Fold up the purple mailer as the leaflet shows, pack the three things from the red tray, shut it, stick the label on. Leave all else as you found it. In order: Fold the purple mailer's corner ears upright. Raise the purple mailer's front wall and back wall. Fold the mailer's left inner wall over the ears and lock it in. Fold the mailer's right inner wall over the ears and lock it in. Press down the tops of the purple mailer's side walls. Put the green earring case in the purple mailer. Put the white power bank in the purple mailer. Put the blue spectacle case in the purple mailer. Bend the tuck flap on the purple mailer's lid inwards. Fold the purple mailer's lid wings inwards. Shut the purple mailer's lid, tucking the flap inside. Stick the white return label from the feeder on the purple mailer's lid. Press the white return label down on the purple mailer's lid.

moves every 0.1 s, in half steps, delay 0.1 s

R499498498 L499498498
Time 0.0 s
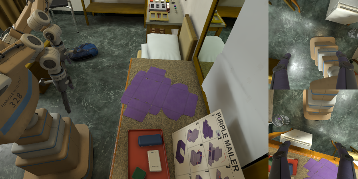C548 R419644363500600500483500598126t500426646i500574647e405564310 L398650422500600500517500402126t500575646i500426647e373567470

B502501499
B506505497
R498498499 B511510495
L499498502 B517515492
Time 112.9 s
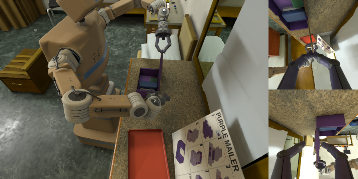C548 R531654379530553579406500535041t500472646i500529647e449603323 L539629439496552415598485486000t500506645i500494646e505592546

Rt500506500i500495500 L468508506497500475500t500482490i500526484
Rt500506500i500495500 L462514508497500469500t500473482i500537472
Rt500506500i500495500 L456524508496500463500t500472481i500537470
Rt500506500i500495500 L452536510497500458500i500537471
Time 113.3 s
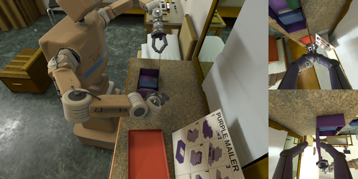C548 R531654379530553579406500535029t500478646i500524647e449603323 L534629440504550413594469487000t500505644i500497645e503592551

Rt500506500i500495500 L455550511495500455500t500473482
Rt500506500i500495500 L461566509497498452500
Rt500506500i500495500 L475578507497498454500e507558512
Rt500506500i500495500 L484568504494500451500t500472482i500538471e508566510
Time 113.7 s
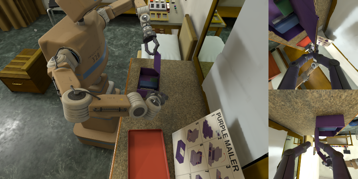C548 R531654379529553579406500535014t500487646i500518647e450603323 L525638441522540411576436490000t500505644i500496645e501600558

Rt500506500i500495500 L491564504493500449500
Rt500506500i500495500 L499560503493500449500
R496496501i500494500 L511556500494500451500
Ri500494500 L518546502495500459500
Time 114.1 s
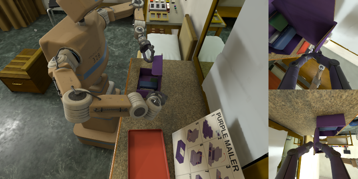C548 R531654379530553579406500535001t500494647i500512647e449603323 L524650441533526409549413493000t500505645i500496645e502618559

Ri500494500 L506514510498498488500t500477485i500532477
Rt500503498i500495498 L491484521502498516500t500483490i500524485
Rt500505497i500492496 L482464526503500531500t500490494i500516491
Rt500504498i500495497 L481462524504500533500t500496498i500506497
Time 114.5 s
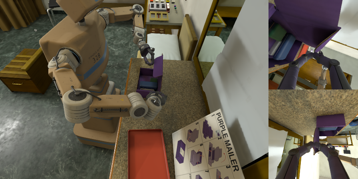C548 R531654379530553579406500535000t500495646i500508647e449603323 L525651443535524409546411494000t500506645i500496645e500617563

Ri500494497 L489476517504500522500t500500499i500499500
Ri500494498 L495490508t500500499
hold
Rt500503498i500495498 L498498501t500494497i500507496
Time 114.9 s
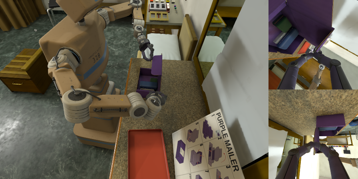C548 R531654379530553579406500535000t500495646i500508647e449603323 L523648446531530410557418492000t500509645i500494646e499612564

Lt500493497i500509496
Lt500493497i500509496
R496496501 Lt500499499i500500501
Lt500507501i500497502
R496496501t500503499i500496498 Lt500504500i500497500
Lt500496498i500506496
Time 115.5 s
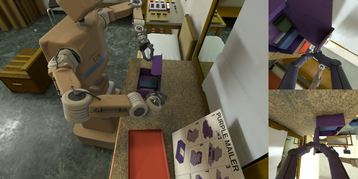C548 R530654379530553579406500535000t500495646i500508647e449603323 L523648446531530410557418492002t500512645i500494646e499612564

Lt500482491i500523485
Lt500472483i500535473
Rt500502498 Lt500477486i500529479
L493488520500500506500t500481488i500525482
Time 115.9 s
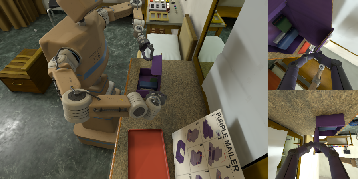C548 R530654379530553579406500535000t500495646i500508646e449603323 L523648446531530410557418492000t500508643i500498642e499612564

Re504502500 L483468556503500518500t500491495i500512493e460462547
L481460584504498533500t500503501i500494502e437454569
L497478587503494546500t500509503i500486505e439470558
L521500582503488557500
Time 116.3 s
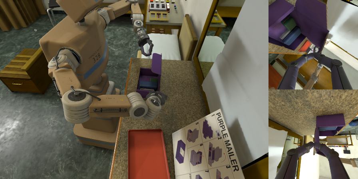C548 R530654379530553579406500535000t500494645i500508646e449603323 L521643458527537411569429492000t500510644i500495643e488605576

L543518573503486563500i500492503
L557524566504486565500t500501500
L561530554502486561500t500498500i500501500
L569530540503486557500
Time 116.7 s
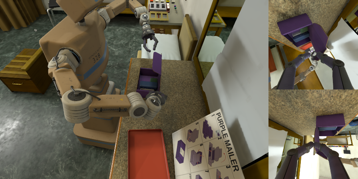C548 R530654379530553579406500535000t500494645i500508646e449603323 L530647473516548414594466499015t500516646i500485647e485605578

L580532529503486552500t500498500
L572528520503490542500i500501500
L540514508502494521500t500499500i500501500
Lt500499500i500501500
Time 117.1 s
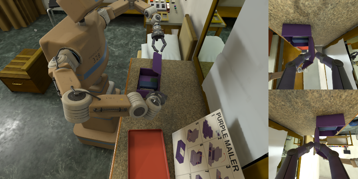C548 R531654379530553579406500535000t500494645i500508646e449603323 L545654478506553415600500506012t500514646i500486647e493605571

Li500501500
Lt500499500
L498498501500500500500i500501499
Ri500497499 L497498499t500496500i500506499
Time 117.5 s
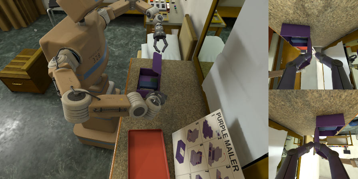C548 R530654379530553579406500535000t500494645i500508646e449603323 L545654478506553415600500507010t500513646i500487647e493605571

R497498510 L497498493t500496500i500505500
R498496518 L497496486t500496500i500504500
R500496522 L496496484t500496500i500505500
R500498523 L496498484t500496500
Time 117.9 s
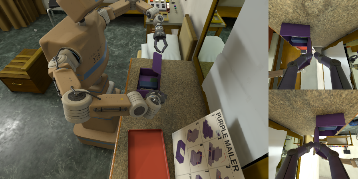C548 R530654380530553579406500535000t500494645i500508646e449603323 L545654477506553415600500507001t500509646i500492647e494605571

R499498524 L494498485t500494498i500510496
R500498522500498500500 L494498485t500488494i500518491e509494490
R499496513t500502499 L496496489t500495498i500508497
R498496505 Lt500497499i500505498
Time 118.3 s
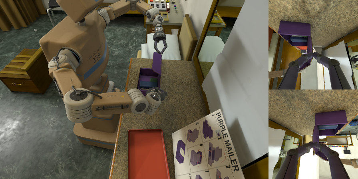C548 R531654386529553579406500534000t500494645i500508646e451603324 L544654473506553415600500507000t500506646i500495646e495604569

Lt500498499
Li500505498
hold
L498498501i500504498
hold
L497498499
hold
L496496500t500498499
